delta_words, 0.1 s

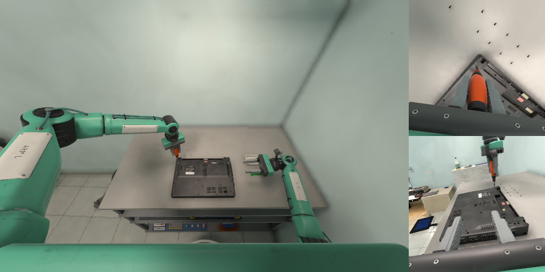R 227 640 390, -99 12 -1, -1 0 100, 50. L -164 633 482, 0 100 0, 86 0 51, 26. Base. Head 0 46. Camera 759, 0 72 69, 100 0 0

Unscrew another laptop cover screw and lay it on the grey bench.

R right 0 L up 1 cw 31 close 26 B500500500
